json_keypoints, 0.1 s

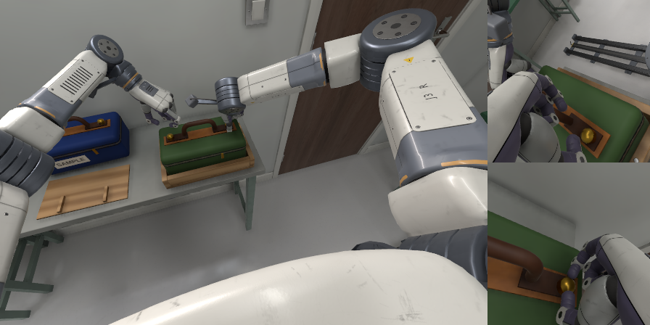R 631 -128 143, 0 0 -100, 96 -27 0, 8, tips 15 31 106, 19 63 108, 7 45 63, -10 43 56, -22 42 51. L 627 73 201, 0 -1 -100, 51 86 -1, 20, tips 17 -22 106, 17 -71 108, 6 -44 74, -10 -40 66, -22 -39 59. Base. Camera 119 -22 632, 56 -18 -81, -30 -95 0
{"right": {"points": [630.6, -128.6, 263.4, 617.4, -124.5, 143.4, 644.4, -132.0, 143.4], "thumb": [15.0, 31.1, 106.1], "index": [18.6, 62.7, 108.0], "middle": [6.7, 45.3, 62.6], "ring": [-10.1, 42.8, 55.7], "little": [-21.9, 41.9, 50.6]}, "left": {"points": [627.3, 73.4, 321.3, 637.1, 89.8, 201.2, 616.8, 55.4, 201.5], "thumb": [17.2, -22.4, 106.1], "index": [17.1, -70.9, 107.7], "middle": [6.2, -43.7, 74.2], "ring": [-9.9, -40.3, 65.7], "little": [-21.6, -39.2, 59.2]}, "base": [0.0, 0.0, 0.000]}

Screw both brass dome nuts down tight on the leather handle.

{"right": {"points": [631.5, -128.9, 262.4, 622.2, -125.8, 142.4, 641.5, -131.3, 142.4], "thumb": [19.0, 39.1, 103.1], "index": [19.6, 54.7, 105.0], "middle": [6.7, 45.4, 62.6], "ring": [-10.5, 42.3, 56.4], "little": [-21.4, 41.9, 50.5]}, "left": {"points": [628.2, 73.1, 321.3, 636.9, 90.3, 201.2, 618.9, 54.3, 201.5], "thumb": [17.3, -22.1, 106.1], "index": [17.1, -71.0, 107.8], "middle": [6.2, -43.6, 74.6], "ring": [-9.8, -40.0, 66.1], "little": [-21.1, -38.4, 59.4]}, "base": [0.0, -0.2, 0.000]}
